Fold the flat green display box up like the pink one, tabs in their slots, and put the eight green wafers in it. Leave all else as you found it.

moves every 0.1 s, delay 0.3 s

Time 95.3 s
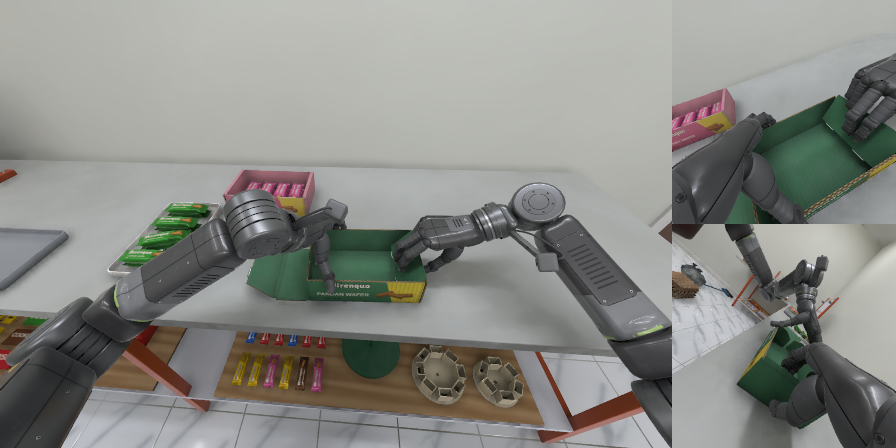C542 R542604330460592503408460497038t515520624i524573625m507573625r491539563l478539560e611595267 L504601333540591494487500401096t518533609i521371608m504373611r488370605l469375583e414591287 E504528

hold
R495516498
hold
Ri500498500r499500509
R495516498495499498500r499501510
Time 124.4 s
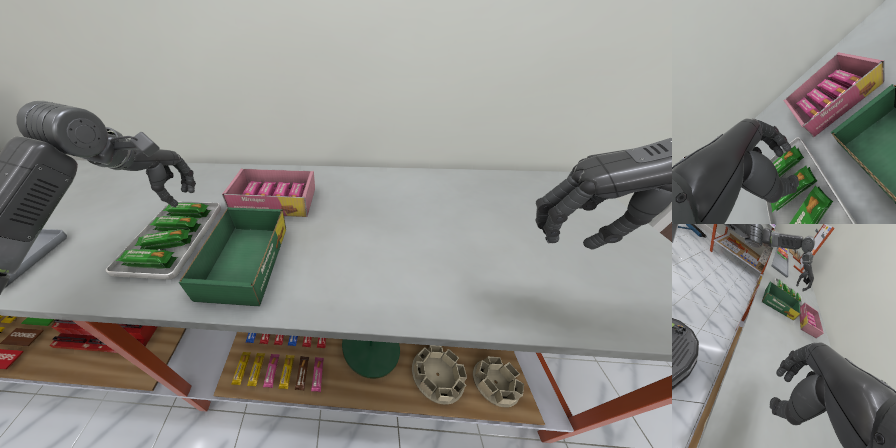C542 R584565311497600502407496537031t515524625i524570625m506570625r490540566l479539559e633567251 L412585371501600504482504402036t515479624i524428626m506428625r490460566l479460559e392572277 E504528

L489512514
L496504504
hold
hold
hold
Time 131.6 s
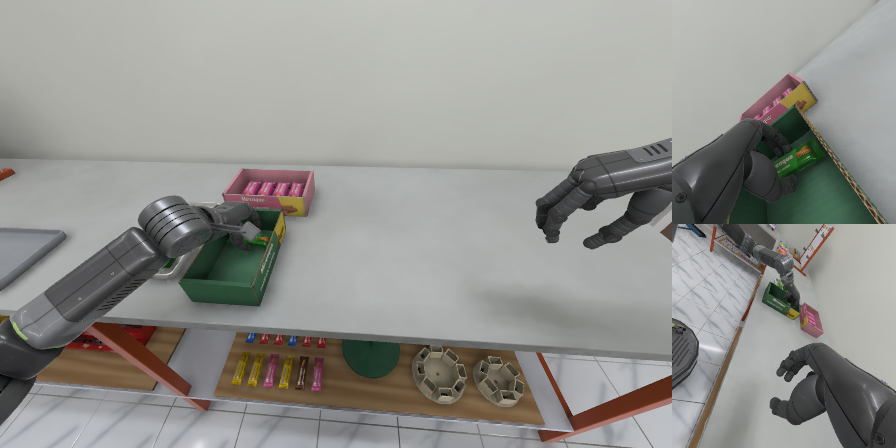C543 R584565311497600502407496537031t515524625i524570625m506570625r490540566l479539559e633567251 L453605354503597524487524404034t514478624i524430626m507429625r490458558l478458552e392588270 E504528

L466469510496500500500r500500504l501503504
L452483514495500500500r500499503l501501503
L447493515494500501500t501500500r500500502l501501503
L444497516494500501500r500500502
L444499516493500501500l500500502
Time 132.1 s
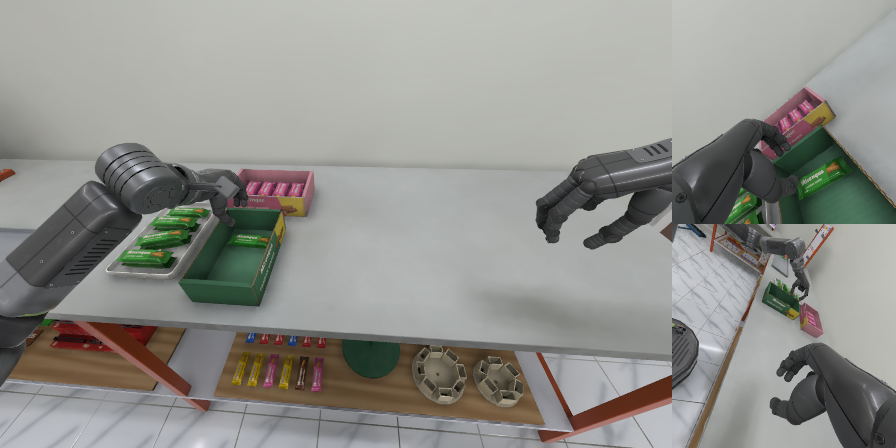C542 R584565311496600502407496537031t515524625i524570625m506570625r490540566l479539559e633567251 L444586357502598520487521403036t514479624i524427625m507428625r490459563l478461556e390579273 E504528

L445499516494499501500
L446500516494499501500r500501501
L448509515494500501500
L453516513495500501500
L469517508497500501500
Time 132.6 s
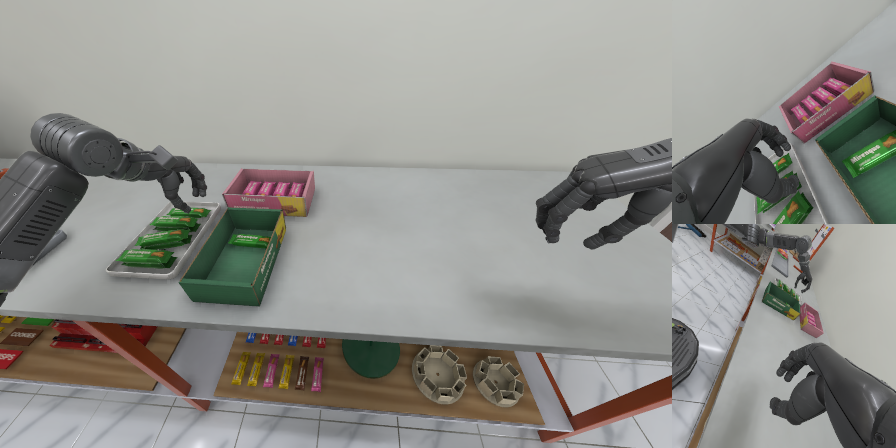C542 R584565311497600502407496537031t515524625i524570625m506570625r490540566l479539559e633567251 L418585364501600510487510401036t515479624i524427625m507428625r490459565l479461559e387574271 E504528

L484510504
hold
L499500499
hold
hold
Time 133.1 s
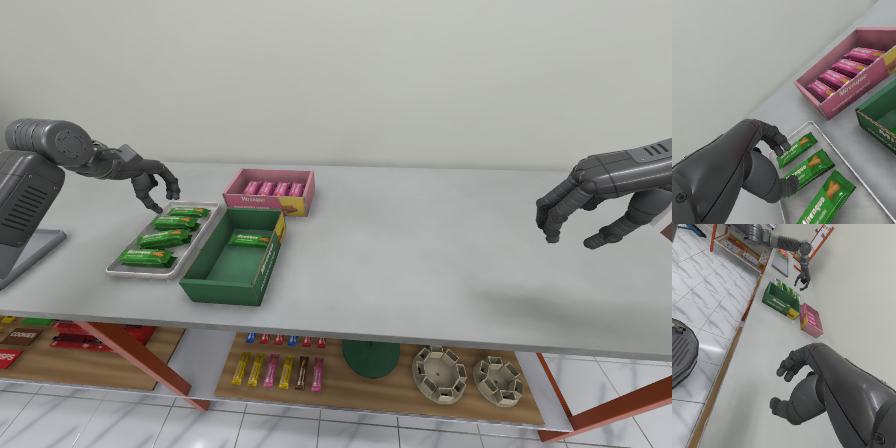C543 R584565311497600502407496537031t515524625i524570625m506570625r490540566l479539559e633567250 L402592369501600503487503401036t515479624i524427625m507428625r490460566l479461560e388574272 E504528

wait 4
L500499499
hold
hold
L501513499500499500500t500502500i500498500m500497500
L501527498500498500500e497508494
L500531498
L499524499
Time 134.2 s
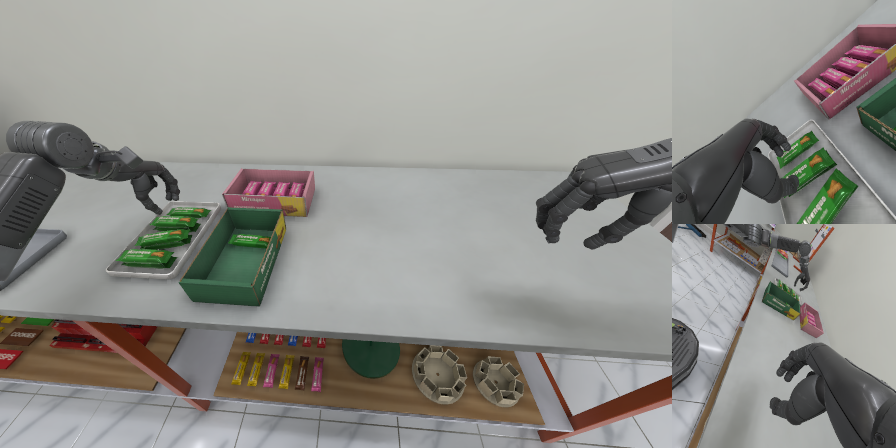C542 R584565311497600502407496537031t515524625i524570625m506570625r490540566l479539559e633567250 L402592369500600504487504401036t515479624i524427625m507428625r490460566l479461560e388574272 E504528

L500515499
L500509499
hold
L500501499
L500499499
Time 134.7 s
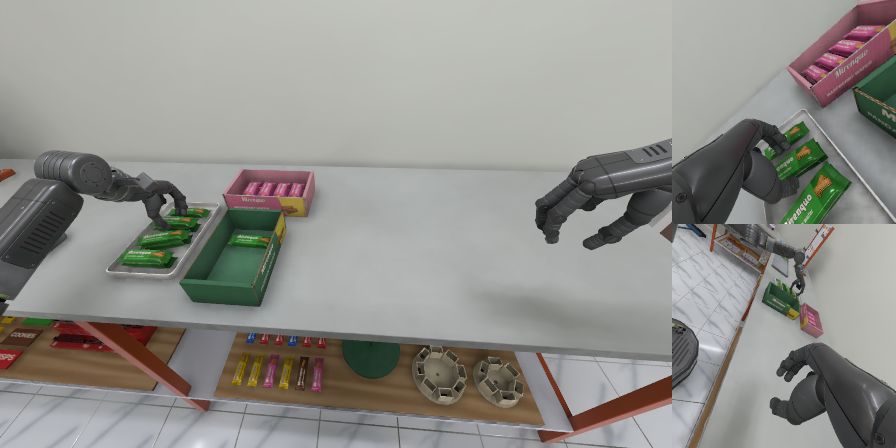C542 R584565311497600502407496537031t515524625i524570625m506570625r490540566l479539559e633567251 L402605369500600504489504401041t515481624i524425625m507425625r490460566l479461560e387578269 E504528

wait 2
Lt500495500i500505500m500505500
hold
Lt500495500i500505500m500505500
Lt500496500i500505500m500505500
Lt500496500i500505500m500505500
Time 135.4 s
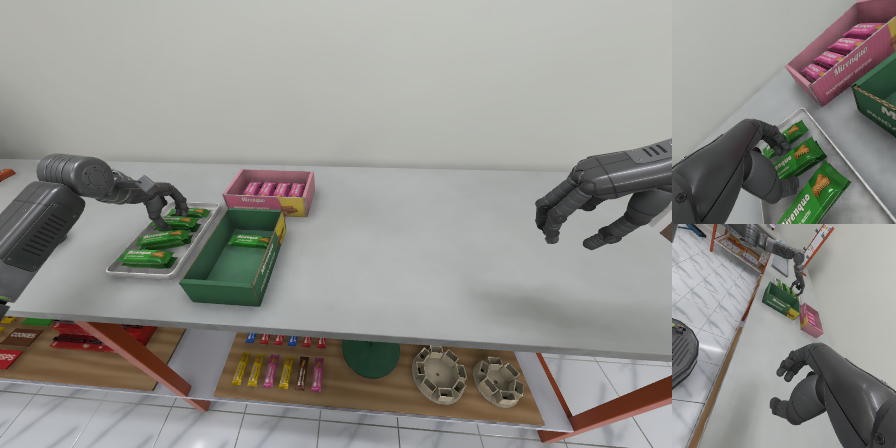C542 R584565311497600502407496537031t515524625i524570625m506570625r490540566l479539559e633567251 L402605369500600504489504401034t515478624i524429625m507428625r490460566l479461560e387579269 E504528

Lt500501500i499500500m500505500
Lt500496499i499501499m500501499
Lt501492498i499503499m499502499r500500497l500500498
L500496499t501491498l501500497
L500490499r500500497
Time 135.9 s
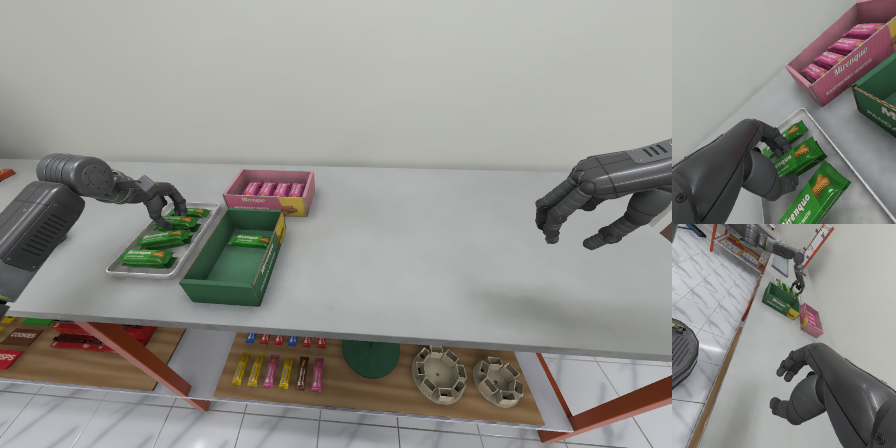C542 R584565311497600502407496537031t515524625i524570625m506570625r490540566l479539559e633567251 L402605369500600504489504401030t515478625i523431625m507433626r490460566l479461560e387579269 E504528

L501477499499500500500i500504499m500503499r500500497l501499497
L502462498t500493499r500500497
L509456493498500500500l500500498
L521462483497500501500r500499497l500500498
L533476474497501501500
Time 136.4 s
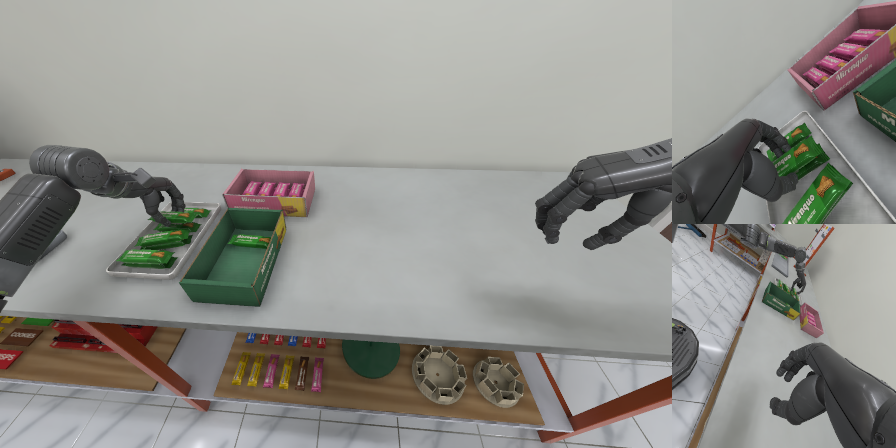C542 R584565311497600502407496537031t515524625i524570625m506570625r490540566l479539559e633567250 L402598369500600503489503401029t515476624i524431625m506432625r490460561l479460555e388576271 E504528

L539489468497501501500
L541496466496501500500r499499499l500499499
L542499466496500500500
L542500466496500500500e499501499
L542500466496501500500
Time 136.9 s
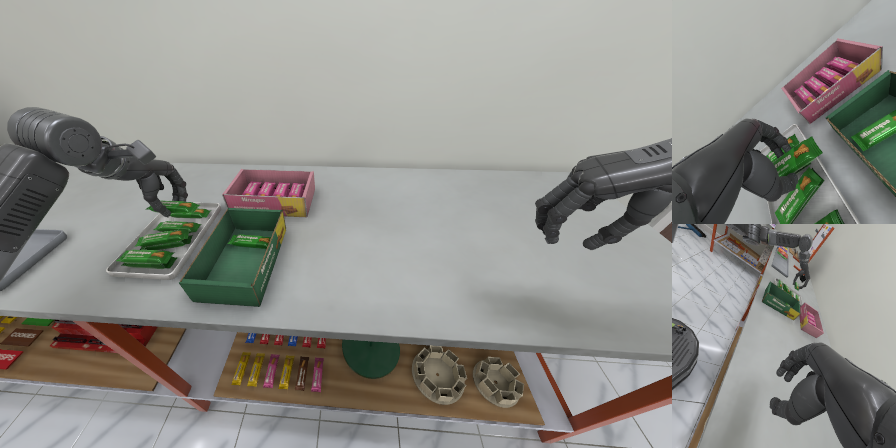C542 R584565311497600502407496537031t515524625i524570625m506570625r490540566l479539559e633567251 L415587359499600499488499401029t515476624i524432625m506432625r490459559l479460553e387573271 E504528

L542500466496501500500
L542499466496501500500
L542499466496501500500
L542499466496501500500
L535499472
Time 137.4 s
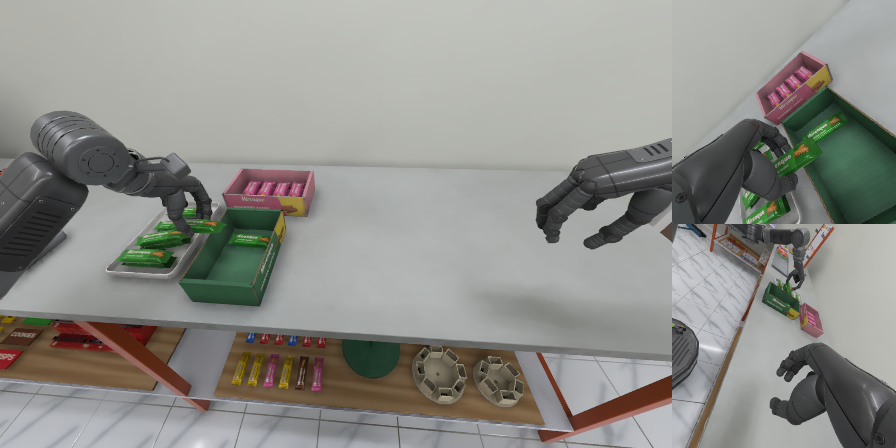C542 R584565311497600502407496537031t515524625i524570625m506570625r490540566l479539559e633567251 L437587341498600492487492401029t515476624i524432625m506432625r490459558l478459553e387575270 E504528

L522500482498500500500
L509499491
hold
hold
L500499500
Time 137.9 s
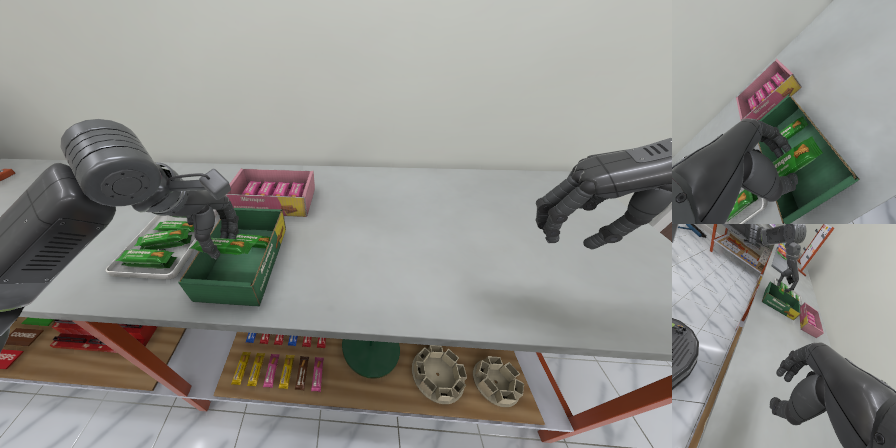C542 R584565311497600502407496537031t515524625i524570625m506570625r490540566l479539559e633567251 L451587330498599488487488402029t515476624i524432625m506432625r490459558l478459553e390576275 E504528

hold
L500502499
L500517498
L499534498
L499546499
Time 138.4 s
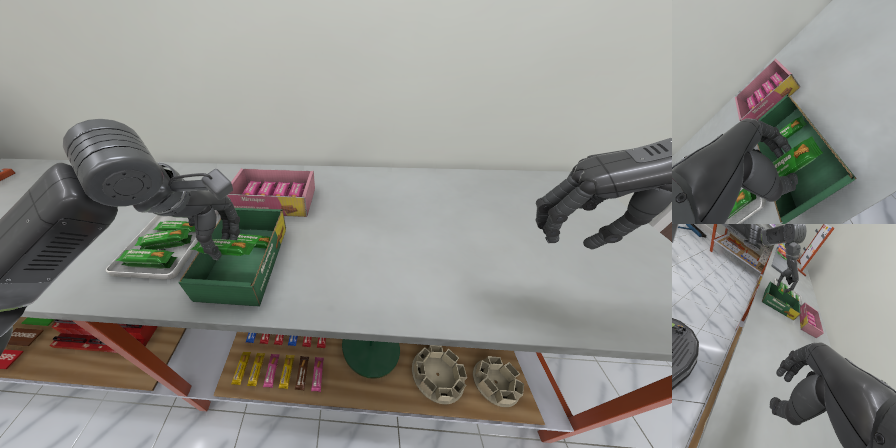C542 R584565311497600502407496537031t515524625i524570625m506570625r490540566l479539559e633567251 L451587330498599488487488402029t515476624i524432625m506432625r490459558l478459553e391576275 E504528

L498546499
L500534499e495510489
L500520499
hold
L500502499
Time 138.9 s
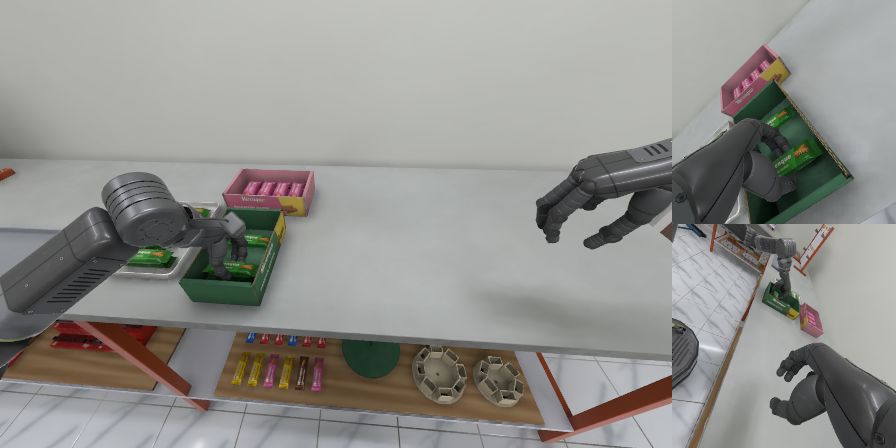C543 R584565311497600502407496537031t515524625i524570625m506570625r490540566l479539559e633567251 L451606329498599488486487402029t515476624i524432625m506432625r490459558l478459553e388583268 E504528

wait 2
L499498499t501496500i500502500m500502500
L499497499t500501500i500501500m500501500
L499495499i500499500m500499500
L500493499t500502500i500498500m500498500
L500485500t500502500i500497500m500497500
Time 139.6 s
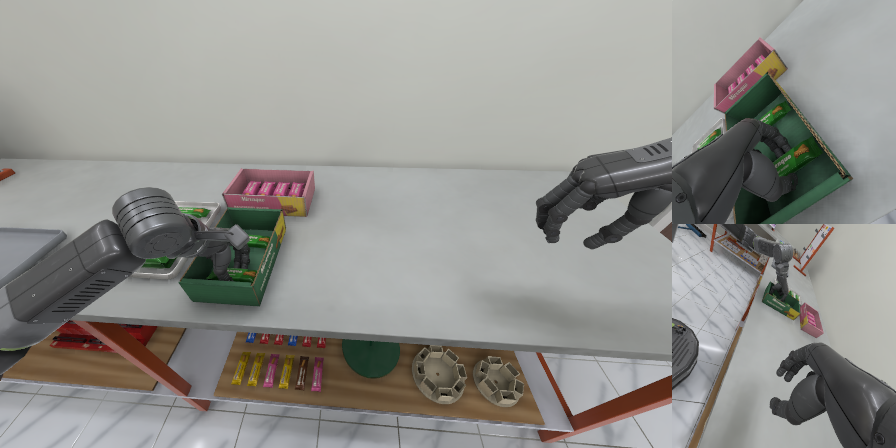C542 R584565311497600502407496537031t515524625i524570625m506570625r490540566l479539559e633567251 L451608329498599488487488402030t515477625i524431625m506432626r490459558l478459553e387583268 E504528

L500473500
L499458500t500501500m500497500r500500502l500500502
L497449501500499500500i500499500r500500504l501502503
L483455508501497500500
L467469515503494500500r500500504l501502503
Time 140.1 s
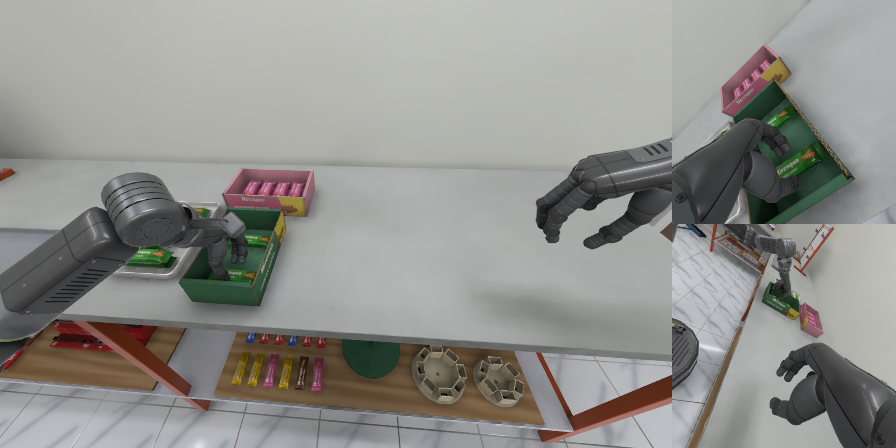C543 R584565311497600502407496537031t515524625i524570625m506570625r490540566l479539559e633567251 L451599329498599488487488402035t515479624i524429625m506429626r490459558l478459553e389580271 E504528

L453485521504492500500r500500502l500500502
L448494524505491500500r500500502l500500502
L447498526505491500500r500500502l500500502
L447499526505491500500
L447499526505491500500
